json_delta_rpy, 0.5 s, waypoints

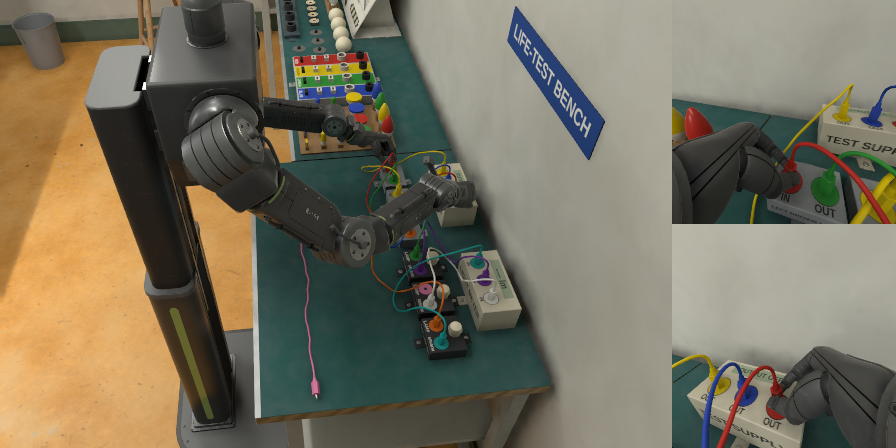R 576 120 93, 1 66 -75, 100 0 1, 1, tips 16 30 104, 13 49 105, 5 38 53, -9 36 47, -19 35 43. L 449 299 52, 38 -54 -75, -82 -57 -1, 1, tips 16 -30 104, 13 -49 105, 6 -38 53, -9 -36 47, -18 -35 43. Base. Camera 157 -894 1050, 8 70 -71, 99 -12 0

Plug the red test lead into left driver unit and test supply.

{"right": {"position": {"x": -2.4, "y": -0.3, "z": -10.7}, "rotation": {"roll": -0.5, "pitch": 0.7, "yaw": 0.0}, "grip": 0.00, "thumb": {"thumb_x": 1.9, "thumb_y": 31.1, "thumb_z": -16.7}, "index": {"index_x": 7.0, "index_y": -33.0, "index_z": -20.0}, "middle": {"middle_x": 0.0, "middle_y": -0.5, "middle_z": 0.2}, "ring": {"ring_x": -0.1, "ring_y": 0.1, "ring_z": -0.1}, "little": {"little_x": 0.8, "little_y": 0.5, "little_z": -0.5}}, "left": {"position": {"x": -0.5, "y": -2.4, "z": -9.8}, "rotation": {"roll": -0.2, "pitch": 0.6, "yaw": 0.0}, "grip": 0.00, "thumb": {"thumb_x": 1.9, "thumb_y": -33.2, "thumb_z": -18.1}, "index": {"index_x": 6.8, "index_y": 30.6, "index_z": -18.4}, "middle": {"middle_x": 0.0, "middle_y": 0.4, "middle_z": 0.2}, "ring": {"ring_x": -0.3, "ring_y": 0.6, "ring_z": -0.4}, "little": {"little_x": 0.6, "little_y": 0.8, "little_z": 0.1}}, "base": {"forward": -0.1, "left": 0.0, "turn_left": 0.0}}
